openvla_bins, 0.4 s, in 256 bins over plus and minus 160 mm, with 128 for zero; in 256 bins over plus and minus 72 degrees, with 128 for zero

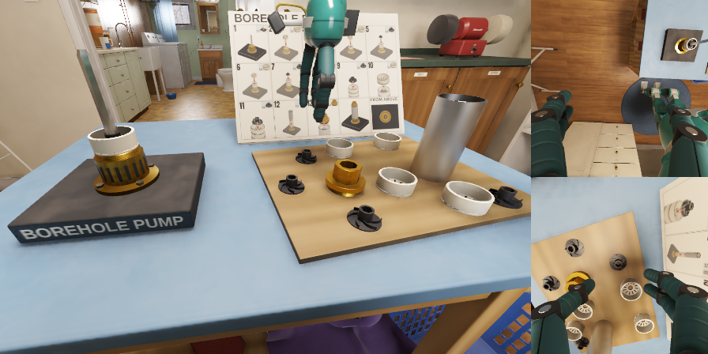R 84 -125 391, -2 85 52, 0 -52 85, 67, tips 0 -43 145, 12 41 147, -12 42 147. L -536 -286 -77, 1 86 52, 99 -7 11, 126, tips 0 75 145, 12 -74 147, -12 -74 147. Base. Head -8 31. Camera 208, 0 -86 -52

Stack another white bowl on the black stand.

175 134 154 128 129 128 137 128 128 128 128 128 128 128 128 128 128 128 128 128 128 128 255 128 128 128 128 128 128 128 128 128 128 128 128 128 128
